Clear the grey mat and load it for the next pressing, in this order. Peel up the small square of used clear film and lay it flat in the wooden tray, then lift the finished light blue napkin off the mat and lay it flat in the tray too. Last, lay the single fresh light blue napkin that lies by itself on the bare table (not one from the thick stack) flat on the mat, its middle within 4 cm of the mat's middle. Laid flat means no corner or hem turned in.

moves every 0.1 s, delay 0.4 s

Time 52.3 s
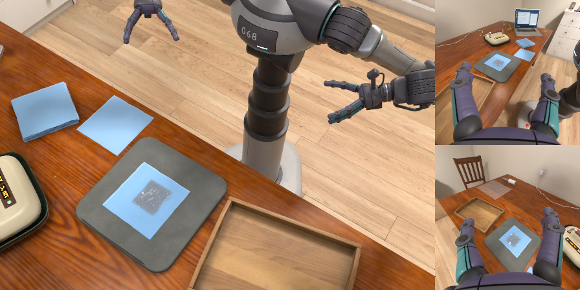C556 R467646416512534407402487482083t500450596i508549597m492549597e446641508 L558668393404528505507506600083t500550596i508451597m492451597e626690425

hold
R494500506t500504500i500496500m500496500 L495501499t500496500i500504500m500504500
R484502515t500507500i500493500m500493500 L487503497t500493500i500507500m500507500
R475503524t500510500i500490500m500490500 L478504495t500490500i500510500m500510500
R468504530t500510500i500490500m500490500 L473505493t500489500i500510500m500510500
R465504532t500509500i500489500m500489500 L471506492t500491500i500511500m500511500
R467504531t500507500i500489500m500489500 L472506492t500493500i500511500m500511500
R477503522t500506500i500489500m500489500 L481505494t500495500i500511500m500511500
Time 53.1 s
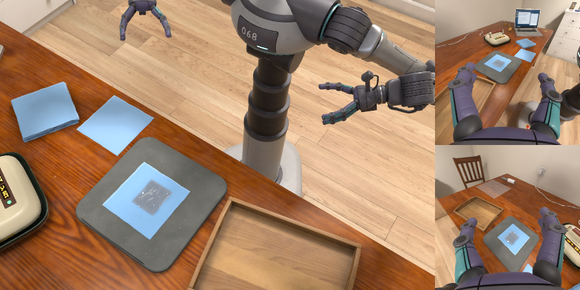C556 R462646420512534407402487482077t500455596i508544597m492544597e445645511 L554669392404528505507506600077t500545596i508456597m492456597e626689424

R490501509t500505500i500489500m500489500 L492502498t500495500i500511500m500511500
Rt500506500i500489500m500489500 Lt500494500i500511500m500511500
Rt500507500i500495500m500495500 Lt500493500i500505500m500505500
Rt500508499i500495499m500495499 Lt500492500i500505500m500505500
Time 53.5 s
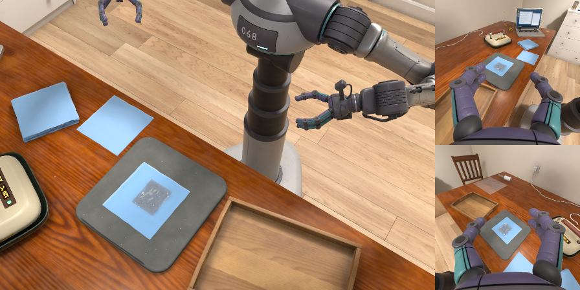C556 R448648434512534407402487482054t500466597i508531597m492531597e445657522 L541672388404528505507506600054t500534596i508469597m492469597e625681416

Rt500508499 Lt500492500
R501504500t500505500i500498500m500498500e500504500 L500504500t500495500e500506500
R500511500e500512500 L500511500e500513500
R500518500t500507499i500494499m500494499e500519500 L500518500t500494499i500505499m500505499e500519500
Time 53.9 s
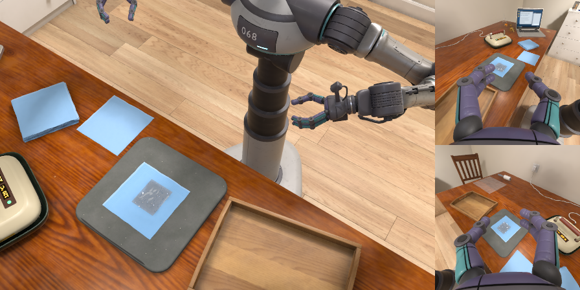C556 R446648435512534407402487482037t500473597i508521597m492521597e446659524 L540672388404528505507506600037t500527596i508479597m492479597e625680414

R500523500t500501500i500499500m500499500e500522501 L500523500t500497500i500501500m500501500e500522501
R500525500t500501500i500501500m500501500e500522502 L501525500e501521502
R500523501e500522501 L501523500i500498500m500498500e501521501
R500521501e500522500 L500521500e500522500
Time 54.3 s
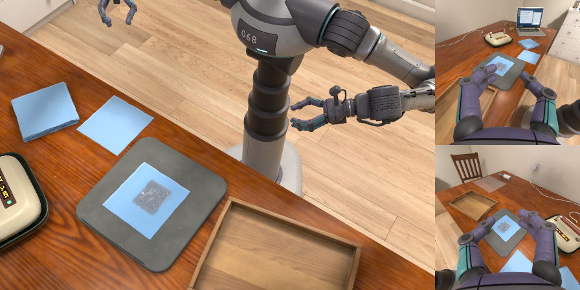C556 R446652435512534407402487482028t500479596i508518597m492518597e446661524 L540676388404528505507506600028t500521597i508482597m492482597e625683414

R500520500e500520500 L500520500e500521499
R501520500e500520500 L500520500e500520500
R501519500e500520500 L500519500e500519499
R500517500e500519499 L500517500e500520499
